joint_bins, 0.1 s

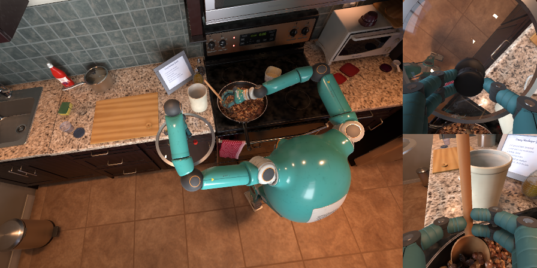R joints 124 36 -96 96 -135 21 -20, 550 203 129, 44 77 -46, 87 -49 0, 4, tips 0 -13 130, 12 9 131, -12 9 131. L joints 154 108 -107 90 -72 116 35, 378 500 244, 0 -1 -100, 93 37 -1, 33, tips 0 26 145, 12 -24 146, -12 -24 146. Torso joints 437. Base. Camera -85 507 1124, 43 -9 -90, -37 -93 -8

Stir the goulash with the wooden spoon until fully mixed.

129 121 124 117 135 119 122 0 128 128 128 128 128 128 128 128 128 128 128 128 128 128 128 128 36 128 128 128 128 128 128 128 128 128 128 128 128 128
